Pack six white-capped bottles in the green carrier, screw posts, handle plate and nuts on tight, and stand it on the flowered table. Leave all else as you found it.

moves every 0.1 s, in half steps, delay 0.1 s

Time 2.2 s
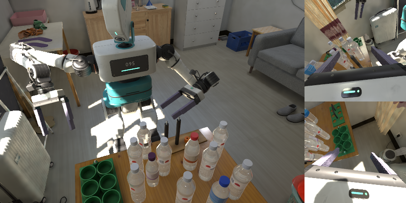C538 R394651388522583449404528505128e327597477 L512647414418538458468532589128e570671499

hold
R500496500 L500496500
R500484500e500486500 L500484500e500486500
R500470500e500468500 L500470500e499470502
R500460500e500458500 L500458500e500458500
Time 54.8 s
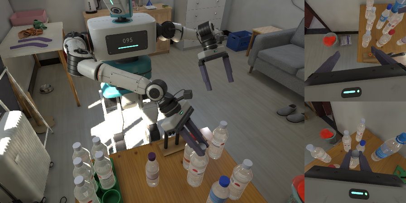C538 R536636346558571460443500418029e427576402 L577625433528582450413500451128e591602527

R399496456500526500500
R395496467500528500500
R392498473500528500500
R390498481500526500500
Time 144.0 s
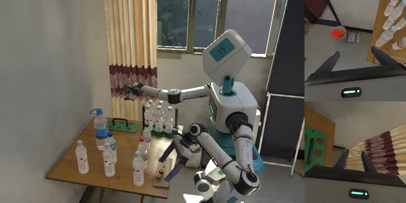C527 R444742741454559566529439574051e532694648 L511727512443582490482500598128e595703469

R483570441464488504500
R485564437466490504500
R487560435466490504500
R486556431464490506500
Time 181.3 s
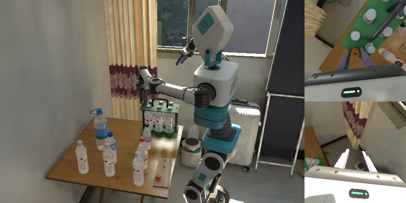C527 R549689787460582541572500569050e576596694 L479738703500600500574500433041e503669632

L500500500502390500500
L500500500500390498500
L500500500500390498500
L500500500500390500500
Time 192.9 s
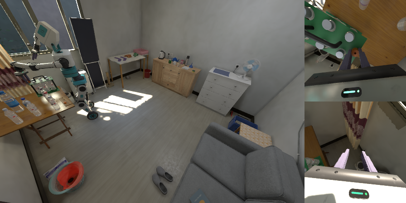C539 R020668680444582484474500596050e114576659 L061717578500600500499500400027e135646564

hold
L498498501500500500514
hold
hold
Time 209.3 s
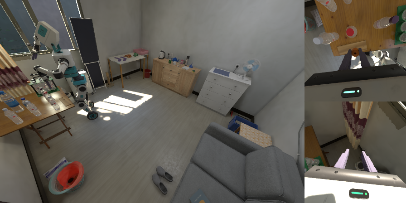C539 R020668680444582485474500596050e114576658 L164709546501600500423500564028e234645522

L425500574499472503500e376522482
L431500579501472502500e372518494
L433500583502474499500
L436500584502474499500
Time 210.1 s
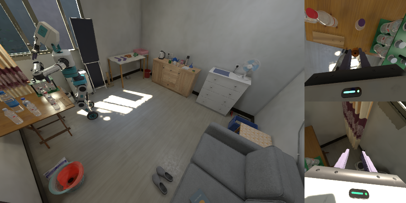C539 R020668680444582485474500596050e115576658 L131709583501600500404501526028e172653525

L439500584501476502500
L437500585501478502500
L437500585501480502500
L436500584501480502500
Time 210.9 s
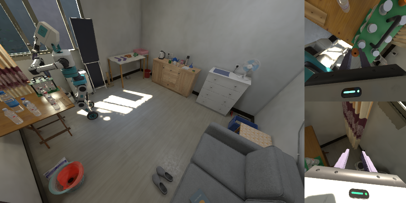C539 R020668680444582485474500596050e115576658 L106709618501600500400501497028e141653553

L477514531
L490508511501498502500
hold
hold
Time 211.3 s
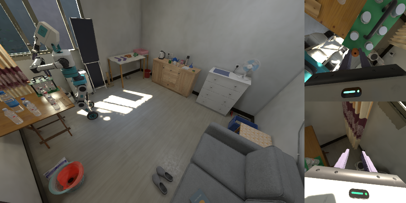C539 R020668680444582484474500596050e115576658 L100712626500600500400500493028e137653562

hold
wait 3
L501500502
hold
hold
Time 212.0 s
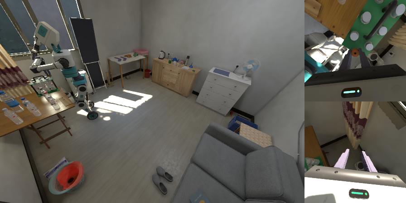C539 R020668680444582484474500596050e115576658 L100712626500600500400500493028e137653561

hold
L500502500
L499504503
L499508503
L498510501
L500512500
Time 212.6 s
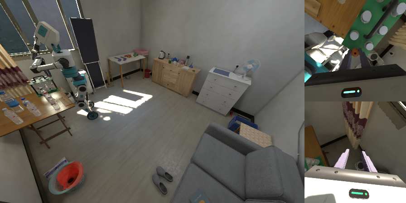C539 R020668680444582484474500596050e115576658 L100713626500600500400500493028e137654562

L500512500
L500508500
hold
hold
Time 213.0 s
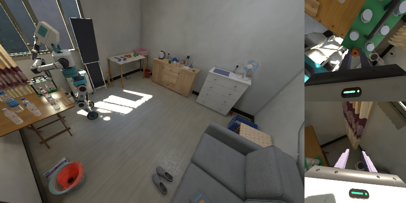C539 R020668680444582484474500596050e115576658 L100715626500600500400500493028e137655562

hold
L500506500
L500512500500508500500
L500510500500544500500
L502506499500584500500
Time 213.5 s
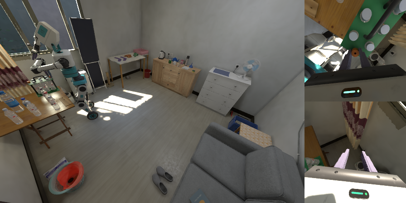C539 R020668680444582484474500596050e115576658 L099716626500600500400500507028e137655562

L502506499500604500500
L502506499500608500500
L502506499500608500500
L502506499500608500500
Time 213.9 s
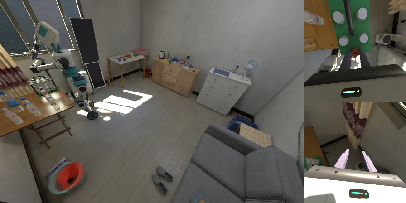C539 R020668680444582484474500596050e115576658 L099716627500600500435500576028e137652561

L502506499500608500500
L502506499500606500500
L502506499500606500500
L502506499500608500500
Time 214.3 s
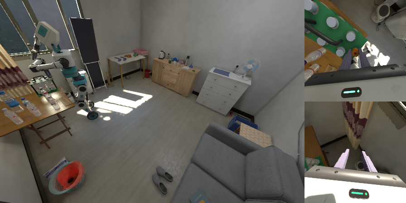C539 R020668680444582484474500596050e115576658 L099716627500600500509500600028e137650561

L502506499500608500500
L502506499500608500500
L502506499500608500500
L502506499500608500500
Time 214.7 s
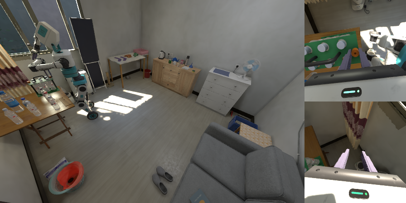C539 R020668680444582484474500596050e115576658 L099716627500600500572500570028e137648561

L501506497500608500500
L501506497500608500500
L501506497500606500500
L501506497500606500500
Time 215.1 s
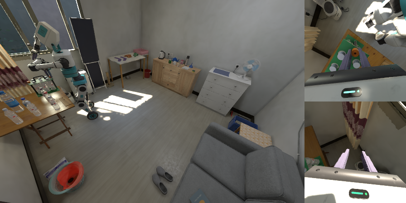C539 R020668680444582484474500596050e115576658 L099716627500600501599500486028e137647561

L501504497498608501500
L501504497498608501500
L501504497500608500500
L501504497498608501500
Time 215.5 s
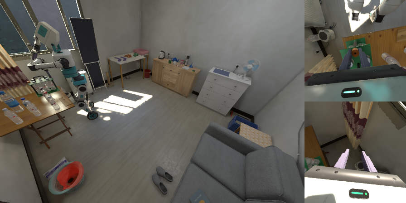C539 R020668680444582484474500596050e115576658 L100716627500600501559501419028e137646561

L501504497498608501500
L499504498500606500500
L499504498500606500500
L500504500498608501500
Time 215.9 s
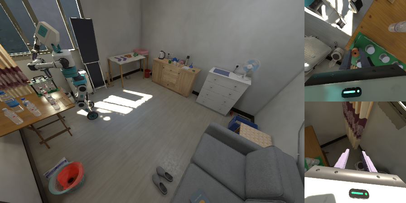C539 R020668680444582484474500596050e115576658 L100716627500600500483500402028e136645561

L500504500500608500500
L500504500500600500500
L502504499500562500500
L502504499500524500500
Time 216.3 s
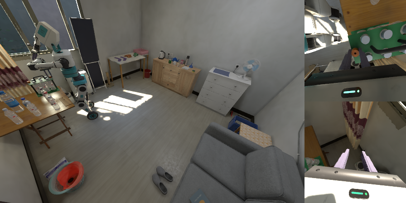C539 R020668680444582484474500596050e115576658 L100716627500600500427500431028e136644561

hold
hold
L500504500500500500513
hold
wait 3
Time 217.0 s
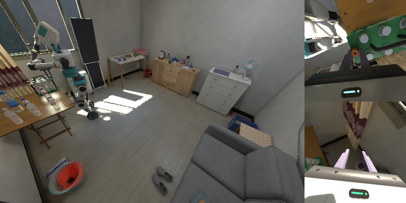C539 R020668680444582484474500596050e115576658 L100716627500600500424500435028e136644561

hold
L502500499500492500500
L500500500500454500500
L500500500500412500500
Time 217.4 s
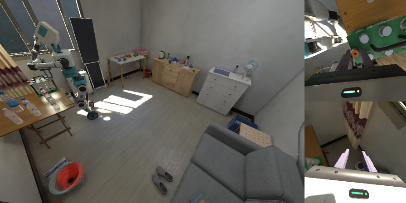C539 R020668680444582484474500596050e115576658 L100717626500600500426500433041e136644561

L500500500500394500500
L500500500500390500500
L500500500500390500500
L500500500500390500500e502512499
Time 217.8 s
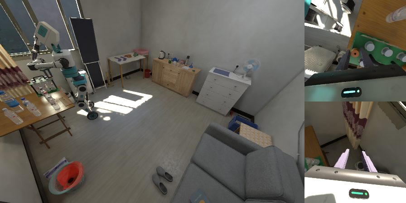C539 R020668680444582484474500596050e115576658 L100717626500600500500500400041e136645561

L500500500500390500500
L500500500500390500500
L500500500500390500500
L500500500500390500500
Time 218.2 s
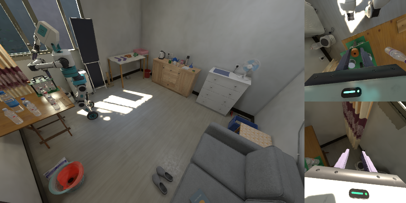C539 R020668680444582484474500596050e114575659 L100717626500600500574500433041e137647561

L500500500500390500500
L500500500500390500500
L500500500501390502500
L500500500501390502500
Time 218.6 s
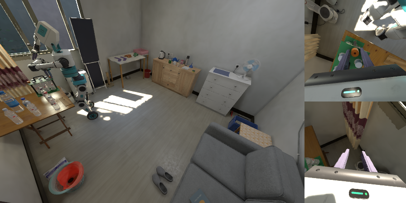C539 R020668680444582484474500596050e114575659 L100717626500600500600500500041e137647561

L500500500500390500500
L500500500500390500500
L498500501500390500500
L500500500500390500500
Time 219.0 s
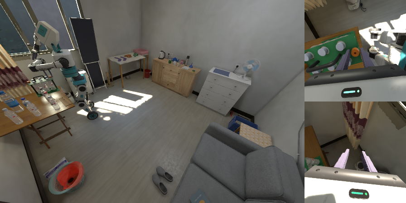C539 R020668680444582484474500596050e114575659 L100717626500600500567500574041e137649561

L500500500500390500500
L500500500500390500500
L500500500500388500500
L500500500500396500500
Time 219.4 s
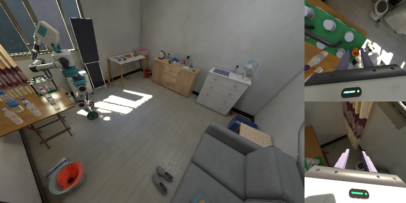C539 R020668680444582484474500596050e114575659 L100717626500600500490500599041e137650561

L500500500500436500500
hold
hold
L500500500500500500500
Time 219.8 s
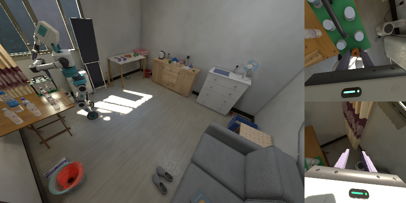C539 R020668680444582484474500596050e114575659 L100717626500600500443500582041e137651561

hold
L500500500500500500460
hold
hold
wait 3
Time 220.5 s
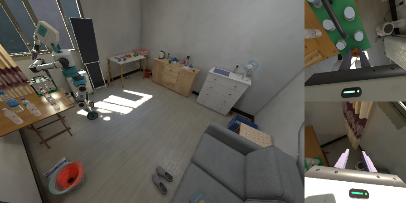C539 R020668680444582484474500596050e114575659 L099717627500600500443500582028e137651561

L502500499500508500500
L502500499500546500500
L502500499500588500500
L502500499500608500500
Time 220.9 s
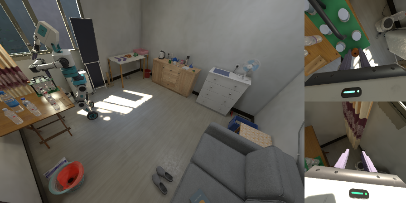C539 R020668680444582484474500596050e114575659 L099717627500600500474500597027e137650561

L502500499500610500500
L502500499500610500500
L502500499500612500500
L502500499500612500500e500502500
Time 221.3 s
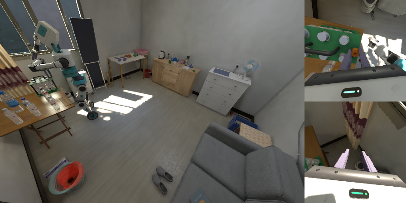C539 R020668680444582484474500596050e114575659 L099717627500600500545500589027e137649561

L502500499500610500500
L502500499500610500500
L502500499500612500500
L500500500500612500500
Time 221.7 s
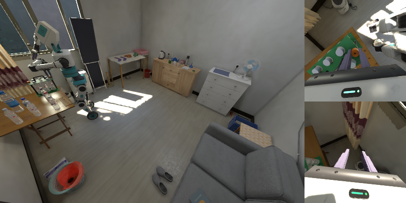C539 R020668680444582484474500596050e114576659 L100717626500600500597500526027e137648561

L500500500500610500500
L501500502500610500500
L501500502500610500500
L503500501500610500500
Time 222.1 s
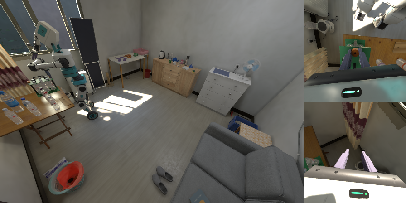C539 R020668680444582484474500596050e114576659 L099717626500600500584500445027e137646561

L503500501500610500500
L503500501500610500500
L503500501500612500500
L502500499500612500500
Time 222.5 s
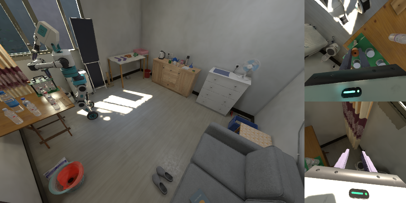C539 R020668680445582484474500596050e114576659 L099717627500600500516500401027e136645561

L502500499500610500500
L502500499500610500500
L503500498500602500500
L503498498500564500500
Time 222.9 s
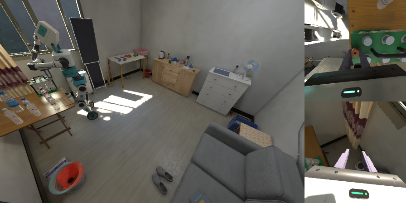C539 R020668680444582484474500596050e114576659 L099717627500600500431500428027e136644561

hold
L501498497500504500500
hold
hold
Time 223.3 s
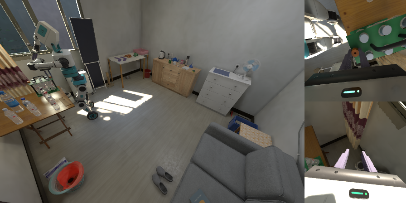C539 R020668680445582484474500596050e114576659 L099717627500600500424500436027e136644561

L502498496500498500514
hold
hold
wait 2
L498500501
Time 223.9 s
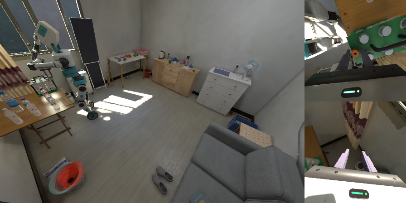C539 R020668680444582484474500596050e114576659 L100717626500600500424500435041e137644561

L498500501500492500500
L500500500500454500500
L500500500500412500500
L500500500500392500500
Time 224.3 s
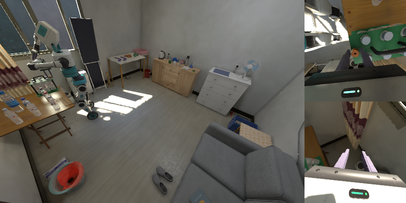C539 R020668680444582484474500596050e114576659 L100717626500600500450500413041e136644561

L500500500500390500500
L500500500500390500500e502512496
L500500500500390500500
L500500500500390500500
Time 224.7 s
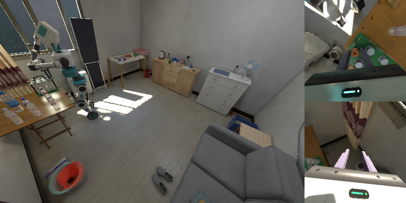C539 R020669680445582484474501596050e114576659 L100717626500600500531500405041e137646561

L501500502500390500500
L501502502500390500500
L500500500500390500500
L500500500500390500500
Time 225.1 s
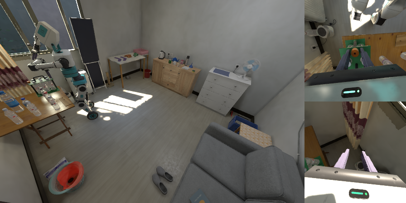C539 R020668680444582484474500596050e114576659 L100717626500600500591500459041e136646561

L500500500501390502500
L500500500501390502500
L499500498500390500500
L500500500500390500500
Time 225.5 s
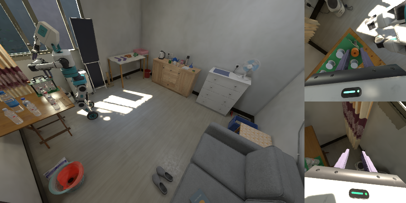C539 R020668680444582484474500596050e114576659 L100717626500600500595500531041e137647561

L498500501500390500500
L500500500502390499500
L500500500500390500500e501514502
L500500500500390500500
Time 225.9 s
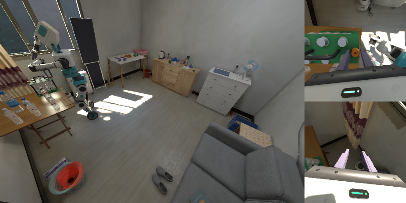C539 R020668680444582484474500596050e114576659 L100717626500600500541500591041e137648561

L501500502500390500500
L500500500500390500500
L500500500500396500500
L500500500500436500500
